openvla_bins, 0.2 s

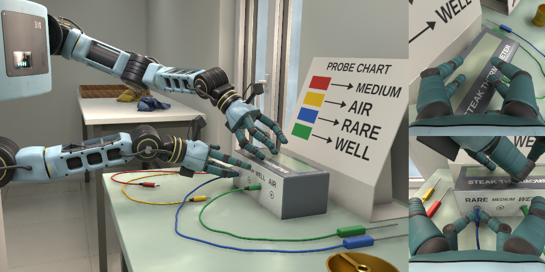R 68 68 955, 90 24 37, 33 20 -92, 112, tips 19 -92 115, 19 92 115, -19 9 129, -19 -8 129. L 153 25 913, 62 71 -34, -60 15 -78, 46, tips 19 31 131, 19 -31 131, -19 -30 131, -19 30 131. Base. Camera 326, 1 -98 -20

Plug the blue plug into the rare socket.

128 128 128 128 128 128 255 128 128 128 128 128 128 128 135 130 128 121 130 128 127 128 128 128 128 106 128 128 128 128 128 128 128 128 128 128 129 127 128 128 128
